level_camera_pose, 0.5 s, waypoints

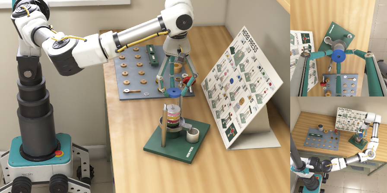R 109 832 1298, 0 100 0, -92 0 39, 46, tips 0 -30 199, 25 14 199, -26 15 199. Base. Camera 1025, 1 55 83, 100 -2 0
R527708575500600500408500539046t500500500i500500500m500500500 B500500500

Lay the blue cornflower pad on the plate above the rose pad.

R527722574500600500408500539032t500504499i494497499m506497499
